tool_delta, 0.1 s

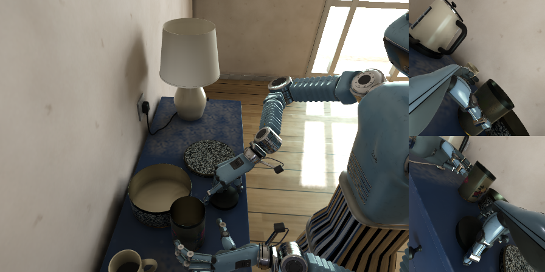R 80 762 596, 0 100 0, -90 0 -43, 71, tips 16 25 127, 16 155 128, 7 69 82, -9 63 72, -21 60 63. L 3 688 406, -54 10 84, 84 1 54, 108, tips 16 -23 126, 25 -155 127, 7 -155 127, -11 -156 122, -28 -156 103. Camera 776, 1 64 77, 100 -2 0

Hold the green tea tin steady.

R500500502501500500498t500498499i500500500m500500500r500500500l501500500 L501493529503500500500i500500500m500500500
